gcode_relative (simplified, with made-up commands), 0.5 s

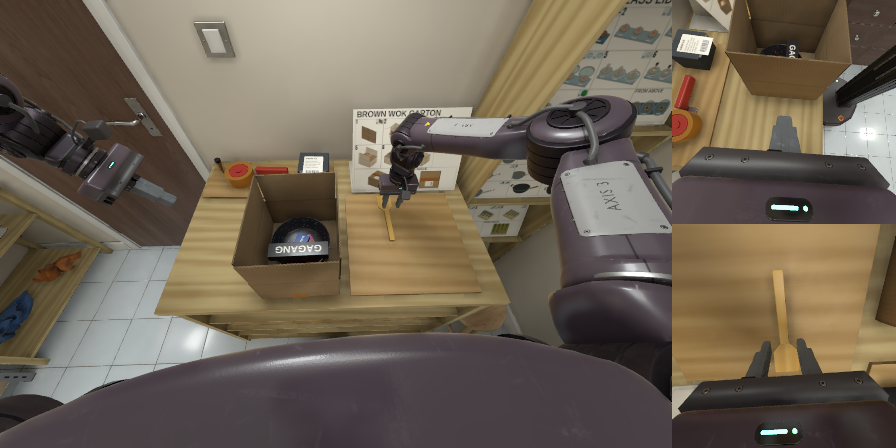R 588 -245 890, 0 0 -100, 6 100 0, 36. L 486 332 1105, -4 -57 -82, -100 7 0, 0. Base. Head -6 56. Camera 127 -6 1490, 55 -6 -83, -10 -99 0

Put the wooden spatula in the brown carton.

T1 G91 G1 X0.8 Y-0.3 Z-44.0
T2 G91 G1 X0.3 Y0.1 Z-0.2 A0.0 B0.0 C0.0 S0.1
